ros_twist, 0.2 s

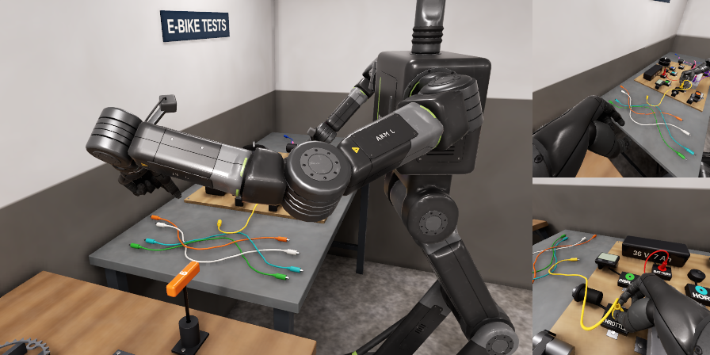R 295 -371 883, 14 54 -83, 94 -33 -6, 0, tips 14 38 124, 16 58 125, 7 46 62, -10 43 56, -22 42 51. L 541 231 1115, -44 -37 -82, -65 76 0, 11, tips 15 -29 125, 15 -66 126, 6 -44 74, -10 -40 66, -21 -39 60. Base. Camera 321 979 1421, 4 -94 -35, -100 -3 -2

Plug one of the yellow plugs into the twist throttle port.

right_twist: {linear: {x: -0.005, y: -0.004, z: -0.018}, angular: {x: 0.00, y: 0.00, z: 0.00}}
right_gripper: {position: 0.000}
right_thumb: {thumb_x: 0.000, thumb_y: 0.000, thumb_z: 0.000}
right_index: {index_x: 0.000, index_y: 0.000, index_z: 0.000}
right_middle: {middle_x: 0.000, middle_y: 0.000, middle_z: 0.000}
right_ring: {ring_x: 0.000, ring_y: 0.000, ring_z: 0.000}
right_little: {little_x: 0.000, little_y: 0.000, little_z: 0.000}
left_twist: {linear: {x: 0.000, y: 0.000, z: 0.000}, angular: {x: 0.00, y: 0.00, z: 0.00}}
left_gripper: {position: 0.011}
left_thumb: {thumb_x: 0.000, thumb_y: 0.000, thumb_z: 0.000}
left_index: {index_x: 0.000, index_y: 0.000, index_z: 0.000}
left_middle: {middle_x: 0.000, middle_y: 0.000, middle_z: 0.000}
left_ring: {ring_x: 0.000, ring_y: 0.000, ring_z: 0.000}
left_little: {little_x: 0.000, little_y: 0.000, little_z: 0.000}
cmd_vel: {linear: {x: 0.000, y: 0.000}, angular: {z: 0.00}}
